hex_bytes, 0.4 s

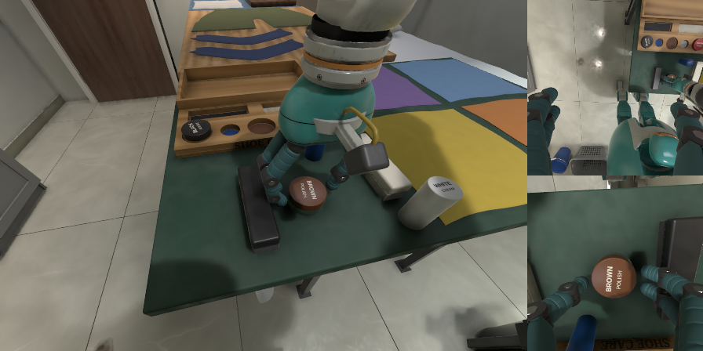R 58 212 171, -1 100 0, -98 -1 -22, 61, tips 0 -40 146, 12 38 147, -12 38 147. L -238 -213 168, 0 100 0, 98 0 21, 126, tips 0 75 145, 12 -74 147, -12 -74 147. Base. Head -12 48. Camera 1042, 0 74 67, 100 0 0

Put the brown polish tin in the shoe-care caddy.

7FF7FE80D8008008009418008368008007BA7FF8007B67FF800800800800800800000800800800800800800800800800800800800800800
